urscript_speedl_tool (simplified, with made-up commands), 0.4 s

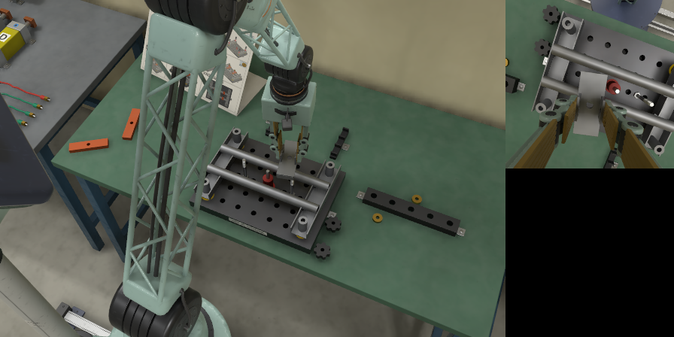R 52 1181 885, 2 100 1, -97 2 24, 43. Base. Camera 1368, -3 82 57, 100 4 0

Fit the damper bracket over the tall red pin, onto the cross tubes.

speedl(in_tool([0.051, 0.116, 0.067, 0.01, -0.01, 0.44]), a=5)
rq_move(208)
set_base([0.000, 0.000, 0.000])
